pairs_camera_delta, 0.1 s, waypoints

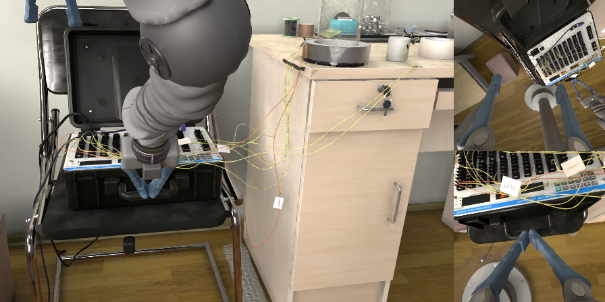R -161 80 919, -16 56 81, 97 -5 23, 0. L -394 -297 1007, -3 93 36, 88 20 -42, 124. Camera 936, 3 -93 -36

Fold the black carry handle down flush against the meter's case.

R: position x=-5 y=+18 z=+25 rotation rx=-0.3 ry=+0.3 rz=-0.1 grip=+1 | L: position x=+0 y=+0 z=+0
